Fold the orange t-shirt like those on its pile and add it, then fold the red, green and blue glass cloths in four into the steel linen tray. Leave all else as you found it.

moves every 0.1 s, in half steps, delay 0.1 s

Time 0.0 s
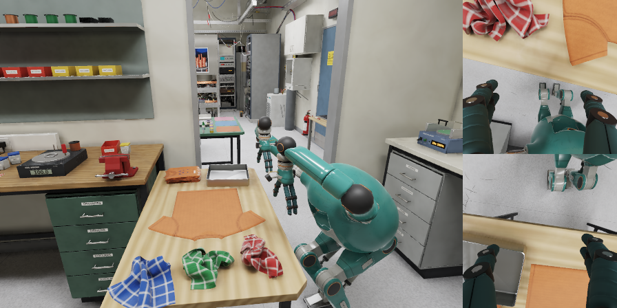C519 R541634588500600500528500404126t500425646i512574647m488574647e548611653 L550632482500600500471500596126t500575645i512426647m488426647e595603431

hold
R500498500 L500498500
R502490500e500492500 L500490500e494502498
R502482500e502482500 L502480500e490498498
R502474500e504474502 L502474502e490490500
R502466500e506466502 L502468502e492482502
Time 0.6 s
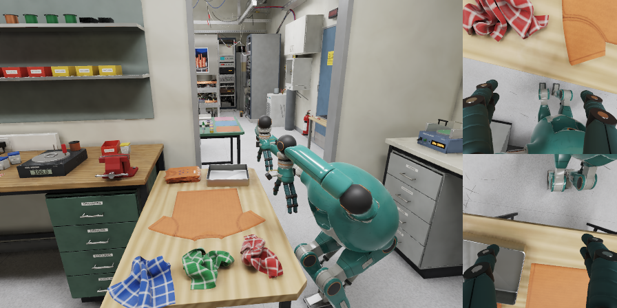C519 R541632588500600500528500404126t500425646i512574647m488574647e548609653 L550630482500600500471500596126t500575645i512426647m488426647e594602431

R500458500e506460500 L500460500e494474504
R500452500500500502500e506458498 L500452500e494470504
R500450500e504456498 L500450500500500502500e494468506
R500450500e506452498 L500448500e496464506
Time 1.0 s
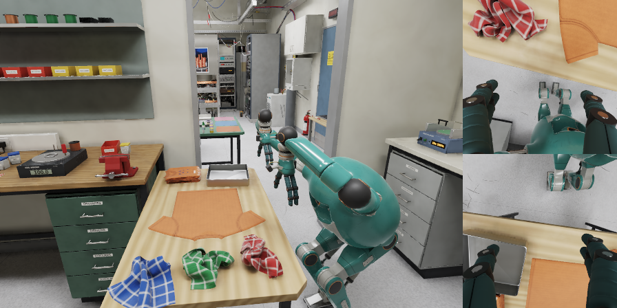C519 R541624588500600500528500404126t500425646i512574647m488574647e549601652 L550623482500600500471500596126t500575645i512426647m488426647e593597432

R500452500e508452500 L500452500e500460506
R500456500e508456500 L500458500e504460506
R500462500e506460500 L500462500e504460504
R500462500e504462500 L500460500e504460504
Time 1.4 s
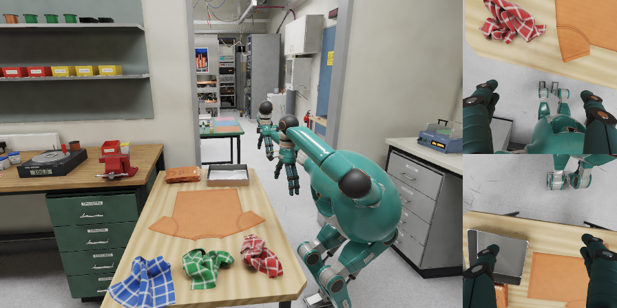C519 R541612588499600500528500404126t500425646i512574647m488574647e551591652 L550611482499600500471500596126t500575645i512426647m488426647e593589434

R500458500e506458500 L500456500e504456506
R500454500e508454500 L500456500e504456506
R500458500e506458500 L500460500e506458506
R500460500e506460500 L500460500e506458504
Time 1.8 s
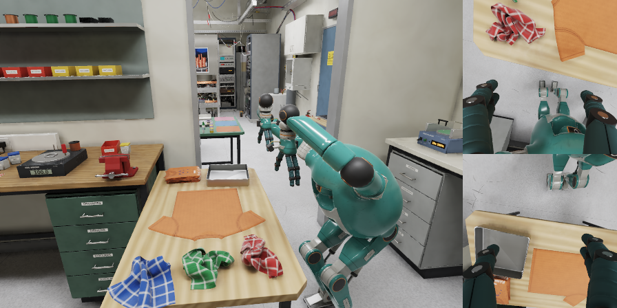C519 R541605588499600500528500404126t500425646i512574647m488574647e552582652 L550603482499600500471500596126t500575645i512426647m488426647e594580435

R500460500e504462500 L500460500e504460504
R500456500e506456500 L500456500e504456506
R500456500e506456500 L500456500e506456506
R500460500e506460500 L500460500e504458504
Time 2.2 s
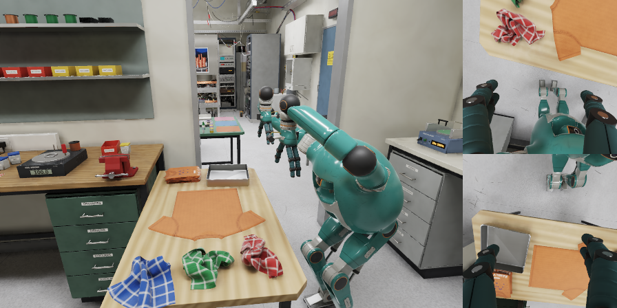C519 R541594588499600500528500404126t500425646i512574647m488574647e553573652 L550593482499600500471500596126t500575645i512426647m488426647e595571436

R500456500e506458500 L500456500e504458506
R500458500e506458502 L500456502e506458506
R502456500500500502500e508458502 L502456502e506458506
R502462500e504464502 L502462500e506462504
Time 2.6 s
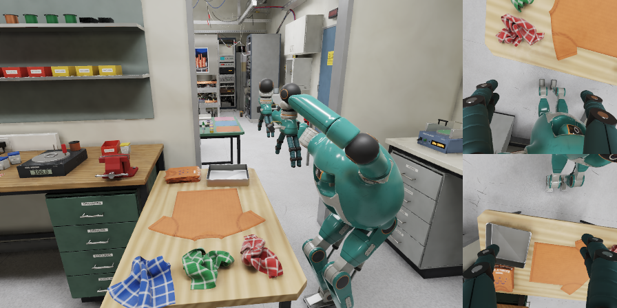C519 R541585588499600500528500404126t500425646i512574647m488574647e554564652 L550583482499600500471500596126t500575645i512426647m488426647e596562437

R502460500e504462502 L500460500e508460504
R500454500e508456502 L500456500500500502500e508456506
R500454502e510454502 L502456500e508456506
R502456502e508456502 L502454500e510454508
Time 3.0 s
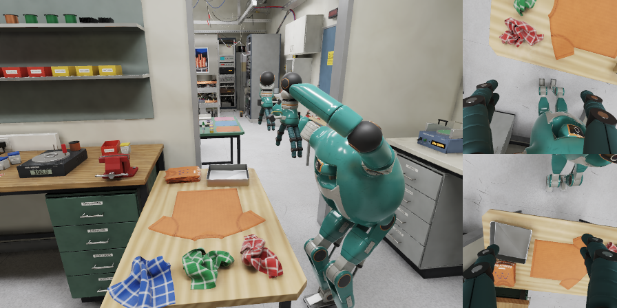C519 R542576588498600500528501404126t500425646i512574647m488574647e556555651 L551574482498600500471500596126t500575645i512426647m488426647e598553438

R502456500e510456500 L500454500e512452509
R500456500e512456499 L500458500e513454511
R500462500e512460499 L500464500e513460511
R500464500e512464501 L500466500e513460511
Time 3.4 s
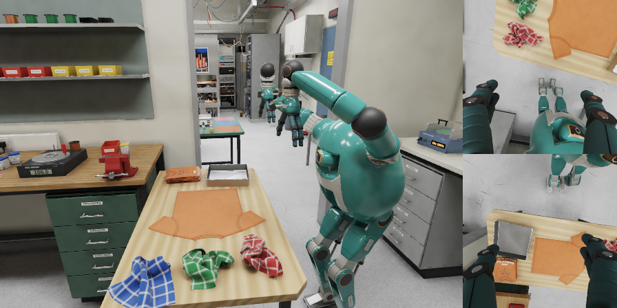C519 R542568588498600500528501404126t500425646i512574647m488574647e558545651 L551565482498600500471500596126t500575645i512426647m488426647e600543440

R498468500e516462499 L500468500e515462515
R498474498e520462501 L498474500e519462517
R496482498500500498500e518472499 L496484498500500498500e515472517
R496492498 L494496498e505490514
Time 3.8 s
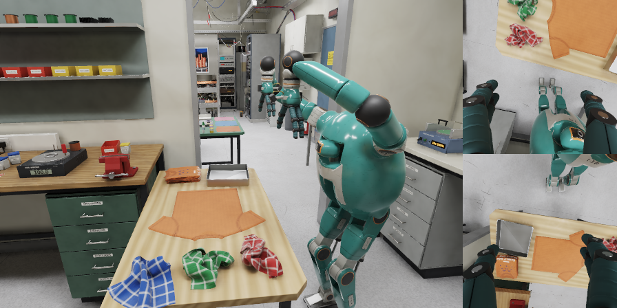C519 R542559588498600500528501404126t500425646i512574647m488574647e561536651 L551557483498600500471500596126t500575645i512426647m488426647e603535443

R494502498500500498500 L494506498500500498500
R496502498 L496504498
L500498500500500500500
hold
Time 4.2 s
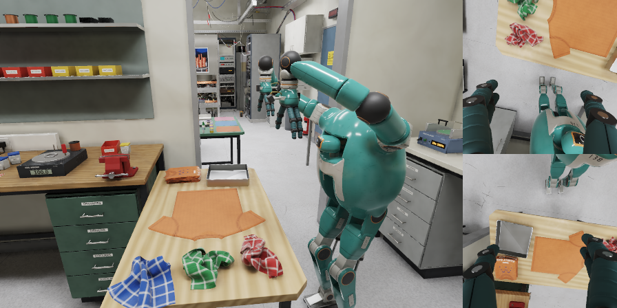C519 R541560588501600500528500404126t500425646i512574647m488574647e562535651 L549559482500600500471500596126t500575645i512426647m488426647e603534445

hold
E500526
L500498500
hold
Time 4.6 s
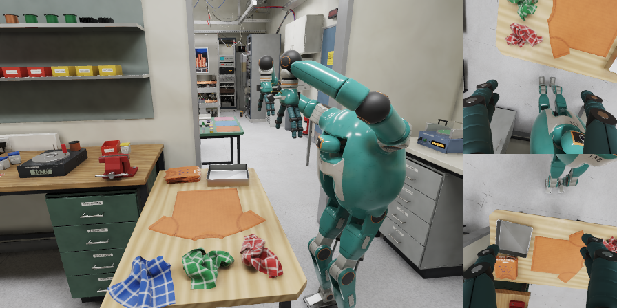C519 R541559588500600500528500404126t500425646i512574647m488574647e562535651 L550558482500600500471500596126t500575645i512426647m488426647e604534445

hold
hold
hold
R500498500
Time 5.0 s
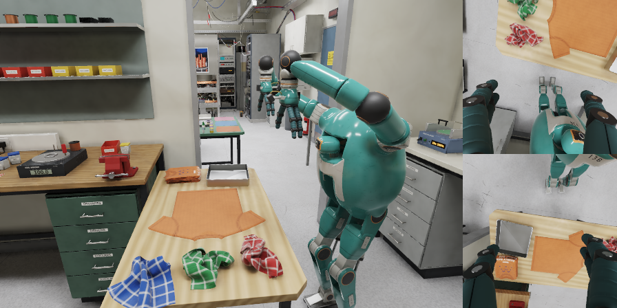C519 R541559588500600500528500404126t500425646i512574647m488574647e562535651 L550558482500600500471500596126t500575645i512426647m488426647e604534445

E506514
E518541
E534576
E548605
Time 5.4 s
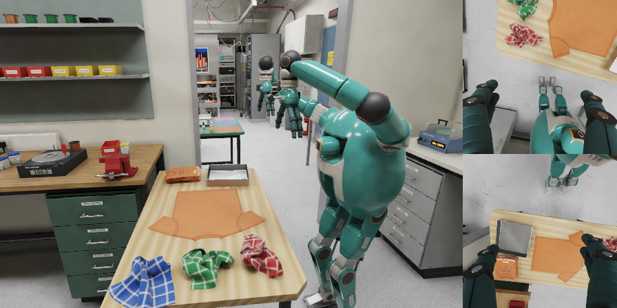C519 R541559588500600500528500404126t500425646i512574647m488574647e562535651 L550558482500600500471500596126t500575645i512426647m488426647e604534445

E555620
E554619
E545599
E529566
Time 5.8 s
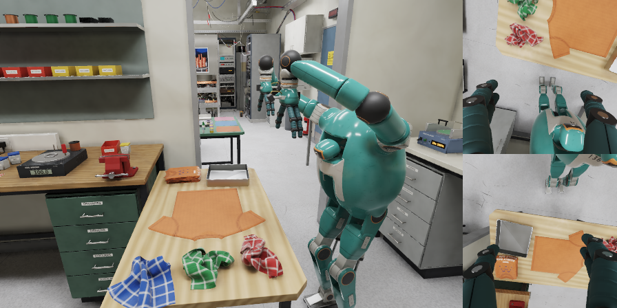C519 R541559588500600500528500404126t500425646i512574647m488574647e562535651 L550558482500600500471500596126t500575645i512426647m488426647e604534445

hold
hold
hold
hold
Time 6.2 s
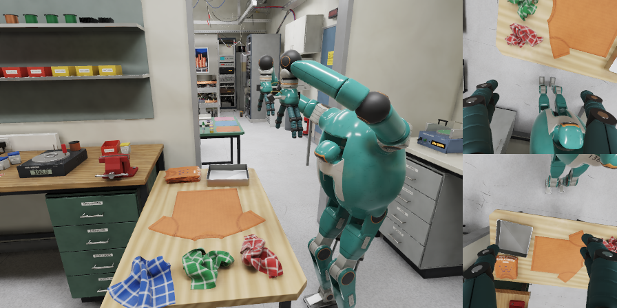C519 R541559588500600500528500404126t500425646i512574647m488574647e562535651 L550558482500600500471500596126t500575645i512426647m488426647e604534445

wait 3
E487494
E459482
E425468
E397456
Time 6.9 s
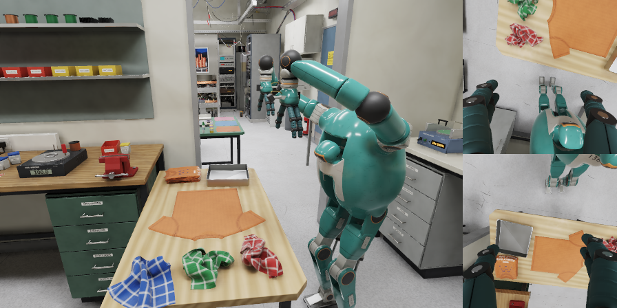C519 R541559588500600500528500404126t500425646i512574647m488574647e562535651 L550558482500600500471500596126t500575645i512426647m488426647e604534445

E383450
E387452
E410461
E445476
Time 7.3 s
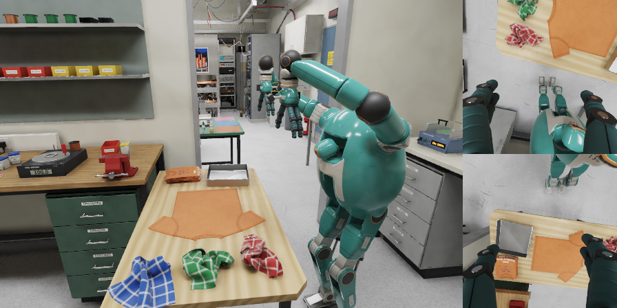C519 R541559588500600500528500404126t500425646i512574647m488574647e562535651 L550557482500600500471500596126t500575645i512426647m488426647e604534445

hold
hold
hold
hold
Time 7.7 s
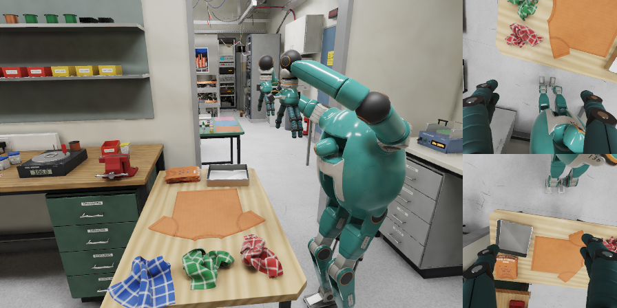C519 R541559588500600500528500404126t500425646i512574647m488574647e562535651 L550557482500600500471500596126t500575645i512426647m488426647e604534445

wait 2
B501500499
B510497491
B525492477
B539487463
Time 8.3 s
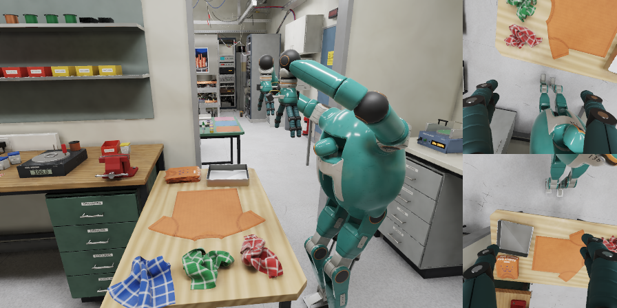C519 R540558589499600500527500404126t500425646i512574647m488574647e562535651 L547557484499600500473500596126t500575645i512426647m488426647e601534445

B548484454
B550484453
B545486459
B533490469
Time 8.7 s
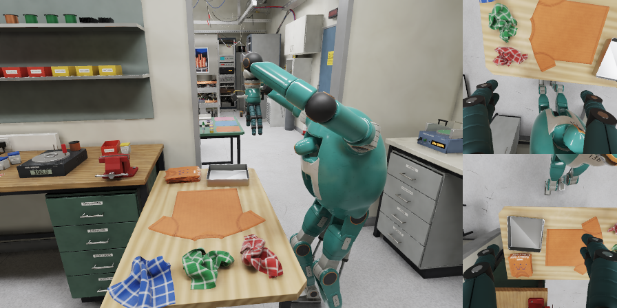C519 R524560602500600500515500401126t500425646i512574647m488574647e555535662 L519558496500600500484500599126t500575645i512426647m488426647e569534452

B516495484
hold
hold
hold
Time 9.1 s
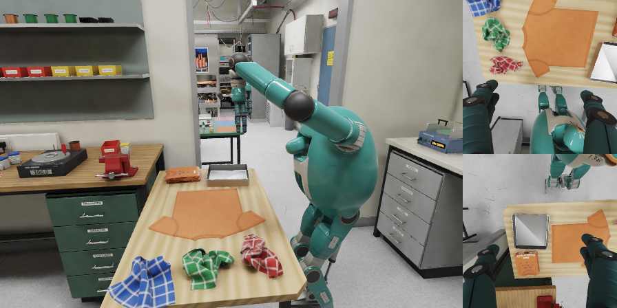C519 R519559609500600500510500400126t500425646i512574647m488574647e552535667 L507558504500600500490500599126t500575645i512426647m488426647e553534457

hold
hold
hold
hold
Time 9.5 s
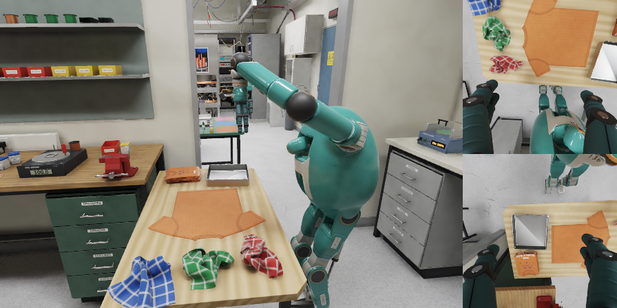C519 R519559609500600500510500400126t500425646i512574647m488574647e552535667 L508558504500600500489500599126t500575645i512426647m488426647e554534457

hold
hold
hold
E512504
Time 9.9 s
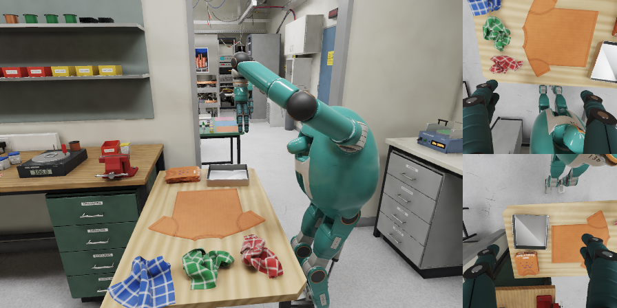C519 R519559609500600500510500400126t500425646i512574647m488574647e552535667 L508557504500600500489500599126t500575645i512426647m488426647e554534457

E538511
E572521
E601529
E616533
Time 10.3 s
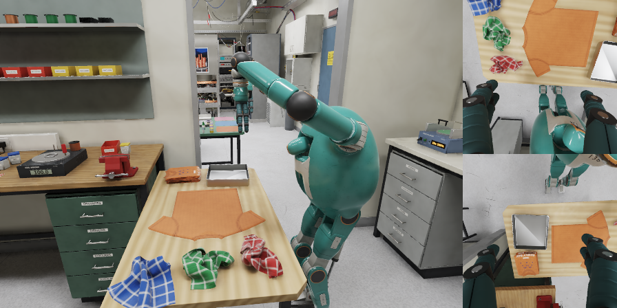C519 R519559609500600500510500400126t500425646i512574647m488574647e552535667 L508557504500600500489500599126t500575645i512426647m488426647e554534457

E613532
E593526
E558516
hold
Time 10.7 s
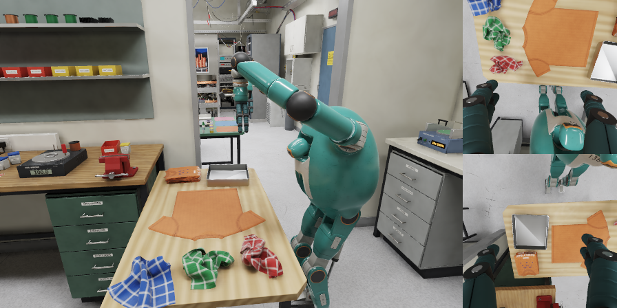C519 R519559609500600500510500400126t500425646i512574647m488574647e552535667 L508557504500600500489500599126t500575645i512426647m488426647e554534457

hold
hold
hold
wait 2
R498508498500502500500t500503500i500498500m500498500 L502508500500506500500t500498500i500501500m500501500
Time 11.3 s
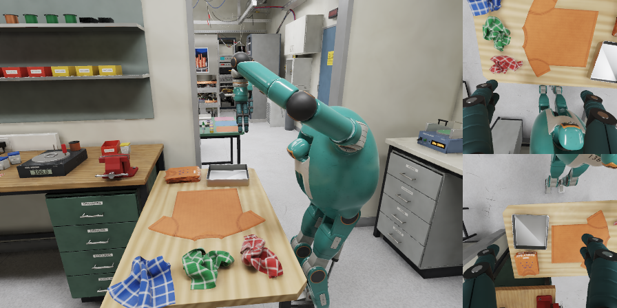C519 R519559609500600500510500400126t500425646i512574647m488574647e552535667 L508557504500600500489500599126t500575645i512426647m488426647e554534457

R497518494500504500500t500506502i500496501m500496501e504498502 L504518500500510500500t500494503i500505502m500505502e507500491
R493526491500506500500t500503500i500497500m500497500e508492503 L506526501500514500500t500497500i500503500m500503500e511494487
R493526491500508500500t500504501i500497501m500497501e508490501 L506526501500516500500t500496501i500504501m500504501e516492486
R493530489500508500500t500515503i500488503m500488503e502500500 L508532501500518500500t500485503i500511503m500511503e514496485
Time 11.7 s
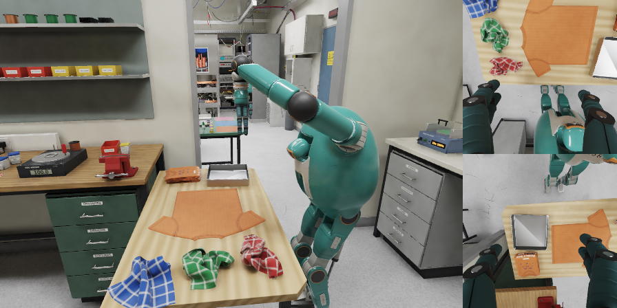C519 R518562608500600500507500400124t500429647i512570647m488570647e553534667 L509561504500600500496500600124t500571647i512429648m488429648e555533455

R491532489500508500500t500502499i500497499m500497499 L508532503500520502500t500498499i500503499m500503499e514496485
R489538487500510500500t500499498 L508538503500522500500t500501497e507504487
R489542487500510500500t500497498i500501498m500501498 L508542501500524498500t500502497i500502498m500502498
R489542487500512502500t500501499i500497499m500497499 L510542501502526500500i500502499m500502499
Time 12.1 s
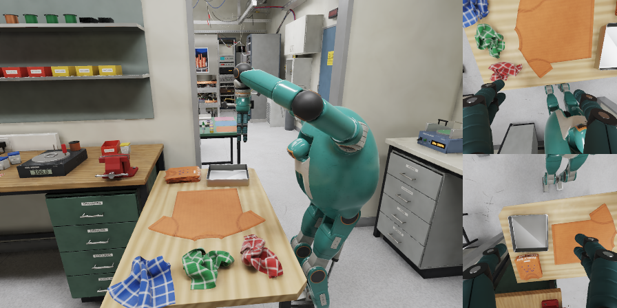C519 R517570606500600501501501400113t500435647i512565648m488565648e552535667 L510568504500600499511501599113t500566647i512435648m488435648e557533452

R489544487500512500500t500504500i500496500m500496500 L510544501502526500500t500496500i500504500m500504500
R487546485498512500500t500504500i500496500m500496500 L510546501500528500500t500495500i500504500m500504500
R486548482498512500500t500503500i500495500m500495500 L510550503500530500500i500504500m500504500
R487552485500512500500 L512552503500530500500i500504500m500504500
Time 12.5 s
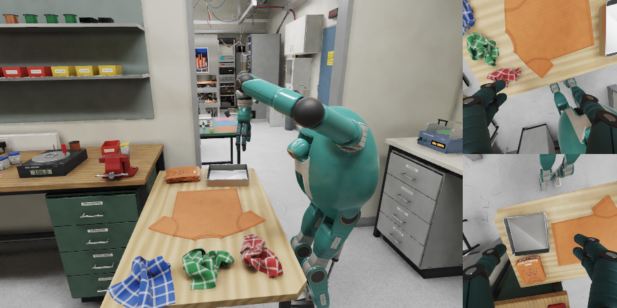C519 R514579603500600500492500400107t500437646i512561647m488561647e549538666 L512578504500600500530500595106t500562646i512439647m488439647e557538449

R487554485500514500500t500506500i500495500m500495500e487512493 L512552501500530500500t500494500i500504500m500504500
R486552482500514500500t500508500i500495500m500495500e487510491 L512554501500530500500t500493500i500504500m500504500
R486552482500514500500t500509499i500495500m500495500 L512556501500532500500i500504500m500504500
R486554482500514500500i500495500m500495500 L512556503502532500500t500496500i500504500m500504500
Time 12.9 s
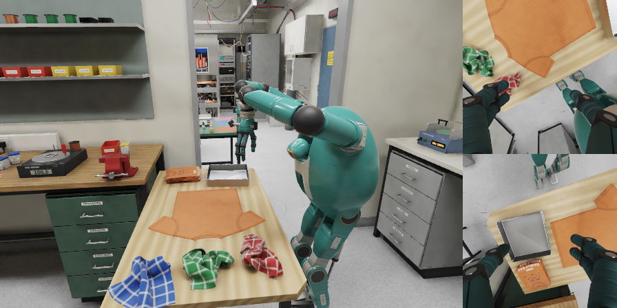C519 R511590599500600500482500402095t500444646i512555647m488555647e546541665 L515589505500600500551500586095t500556646i512444647m488444647e557544446

R486558482500514500500i500495500m500495500 L512558503502532500500t500496500i500504500m500504500
R486556482500514502500t500501500i500495500m500495500 L514556503500534500500t500494500i500504500m500504500
R486554480500514502500t500504500i500495500m500495500 L512556501500534500500i500505500m500505500
R486556482500514500500t500502500i500495500m500495500 L512556501500532500500t500494500i500505500m500505500e499522492
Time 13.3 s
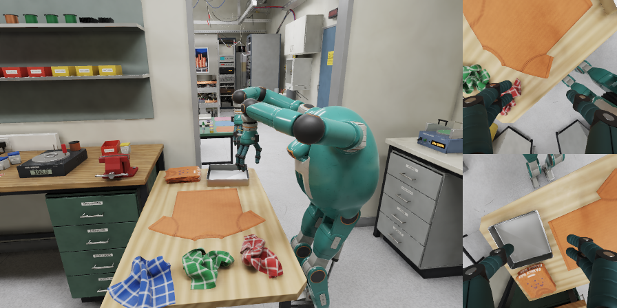C519 R508602595500600500472500404083t500449645i512550647m488550647e542545662 L517601506500600500570500571085t500550646i512448647m488448647e557550443

R486556482500514500500t500506500i500495500m500495500 L512556503500532500500t500496500i500508500m500508500e499520492
R486554482498514500500t500502500i500495500m500495500e484518484 L512554503500532500500t500494500i500505500m500505500
R488548483498512500500t500502500i500495500m500495500 L512550503500530500500t500501500i500505500m500505500
R493532491500508500500t500502500i500497500m500497500 L508532501500518500500t500501500i500504500m500504500
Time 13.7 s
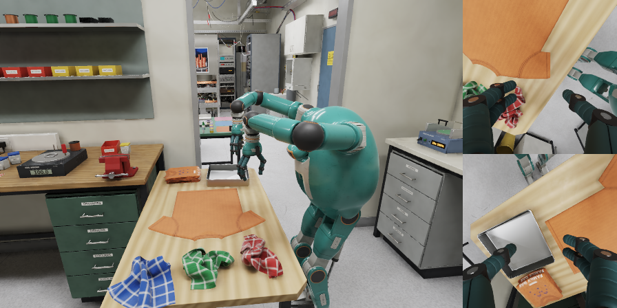C519 R505614591500600500462500407073t500454645i512544647m488544647e538550659 L520613506500600500585500552071t500544646i512456647m488456647e557555442

Rt500503500 L504514500500506500500t500499500i500501500m500501500
Rt500503500i500498500m500498500 Lt500491499i500505499m500505499
R500498500t500508500i500493500m500493500 Lt500497500i500501500m500501500
R498504498t500503500i500497500m500497500 L500504500500502500500t500495500i500505500m500505500
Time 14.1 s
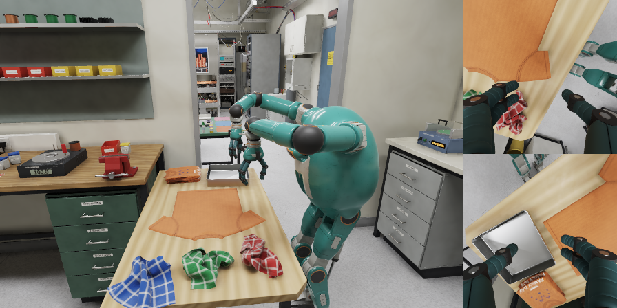C519 R505618590500600500459500409068t500456645i512541647m488541647e536552657 L521618506500600500589500545068t500544646i512458647m488458647e557557442

R493522493500506500500t500502500 L504522500500512500500t500499500i500502500m500502500
R489542487500512500500t500506500i500496500m500496500 L510542501500524500500t500493500i500505500m500505500
R488550483500514500500t500513499i500490499m500490499 L512552501500530500500t500497500i500503500m500503500
R487548485500512502500t500505500i500495500m500495500 L510550503502530500500t500493499i500506499m500506499
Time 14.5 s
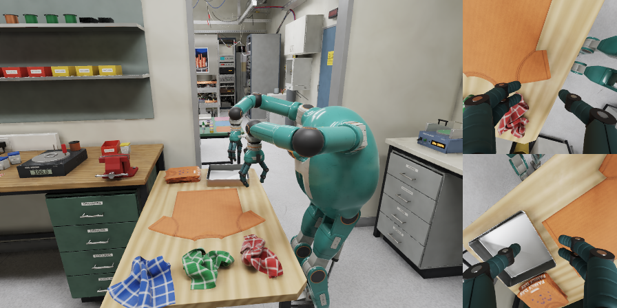C519 R503623589500600500455500411058t500462645i512537647m488537647e535554656 L522622506500600500593500537057t500537645i512463646m488463646e557559441

R487548485500512502500t500504500i500496500m500496500 L510548503500528500500t500498500i500503500m500503500
R487546487500512500500t500499500i500501500m500501500 L510546501500526500500t500493499i500505500m500505500
R489544485500510500500t500504500i500497500m500497500 L510544501500526500500t500484496i500512498m500512498
R489540487500510500500t500503500i500497500m500497500 L510542501500526500500t500496500i500504500m500504500
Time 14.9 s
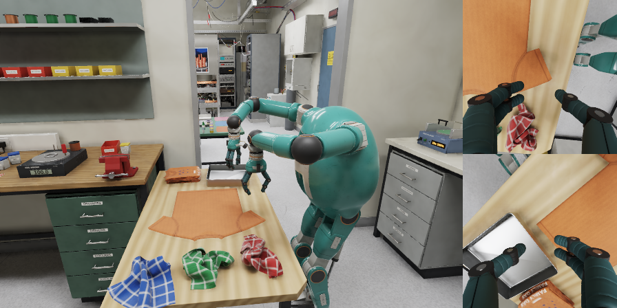C519 R501633585500600500447500415045t500469645i512531646m488531646e532560652 L524632507500600500599500516047t500532645i512468646m488468646e556565441

R491538487500510500500t500506499i500495499m500495499 L510538503500522500500t500500501i500501500m500501500
R491536489500510500500t500514496i500489497m500489497e491514485 L508536503500520500500t500496500i500504500m500504500
R493532489500508500500t500501500i500499500m500499500e491512487 L508534503500520500500t500500501i500502501m500502501
R493528491500508502500t500506499i500495500m500495500e493512489 L506530501502518500500t500497500i500503500m500503500
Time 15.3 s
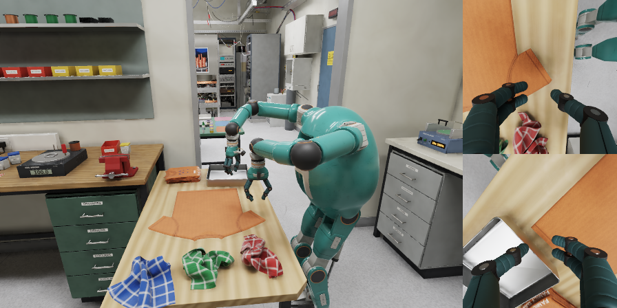C519 R499641583500600500441501419031t500477644i512525645m488525645e529564648 L526641507500600500600500499034t500525644i512474646m488474646e556570441

R493526493500506500500t500498503i500500502m500500502 L506526501502514500500t500487497i500510498m500510498
R493520493498504500500t500504500i500496500m500496500 L504520500500512502500t500499500i500501500m500501500
R498514496498504500500t500515495i500488497m500488497 L504512500t500491497i500508498m500508498
R500504498t500502500i500498500m500498500 Lt500506502i500498501m500498501
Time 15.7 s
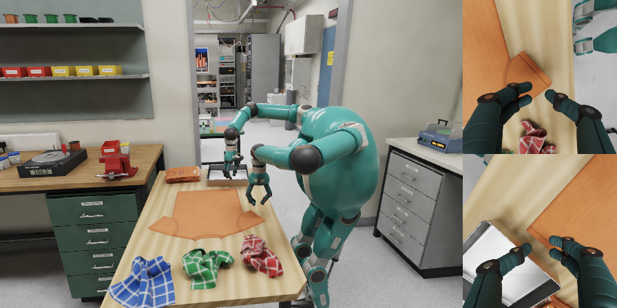C519 R497647581500600500437500422026t500479645i512522646m488522646e528567646 L527647507500600500599500487018t500516643i512481645m488481645e556573441

Rt500494502i500502501m500502501 L500500500500500500500
Li500497502m500497502
R500502500i500503501m500503501
R500508500500512500500 L500506500
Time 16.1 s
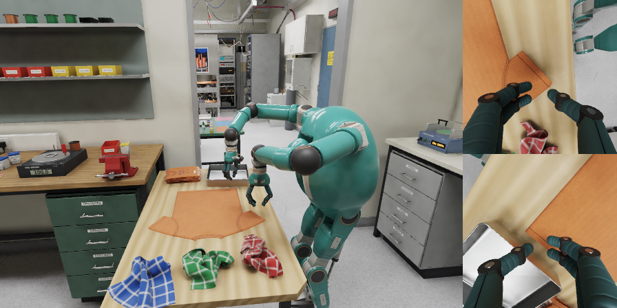C519 R497647581500600500436500423021t500481645i512519646m488519646e528567646 L527647507500600500599500486024t500521645i512480646m488480646e556573441

R500514500500524500500t500499500 L500514498
R500516502500530500500i500501500m500501500 L500518496
R500516502500530500500 L498518496
R500518500500530500500 L500518496
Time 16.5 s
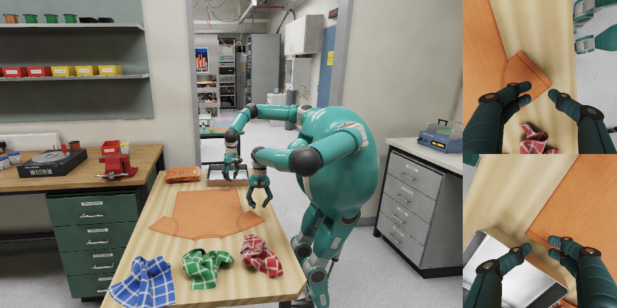C519 R497650581500600500426500433026t500478645i512521646m488521646e528569646 L527650507500600500599500486026t500522645i512479647m488479647e556575441

R500518500500530500500t500499500i500501500m500501500 L500518496t500501501i500499500m500499500
R500516500500530500500 L500518496
R500516500500530500500i500501500m500501500 L500518496t500501500
R500518500500530500500 L500518496
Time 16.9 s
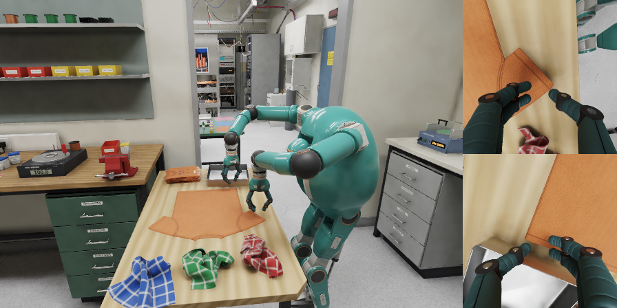C519 R497653581500600500413500451028t500477645i512522647m488522647e527571645 L527654506500600500599500486027t500523646i512478647m488478647e556577441

R500518500500530500500e499504494 L500518496
R500516500500530500500 L500516496
R498516500500530500500t500499500i500501500m500501500 L498516496t500501500i500499500m500499500
R500518500500530500500 L500518496
